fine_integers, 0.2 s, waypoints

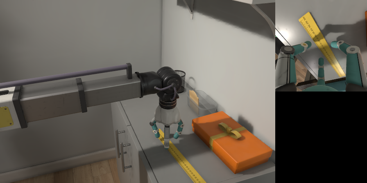R 63 -737 830, 1 -1 -100, -80 -60 0, 62, tips 0 -39 146, 33 20 146, -34 20 146. Camera -597 -445 1430, 84 -24 -48, -29 -96 -3
6299,-73745,83037,28064,-14097,172,6159,0,-3867,14636,3334,1968,14645,-3371,1962,14621

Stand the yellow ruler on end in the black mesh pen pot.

6297,-73754,82724,28063,-14096,172,6191,0,-3890,14640,3291,1938,14657,-3328,1924,14633
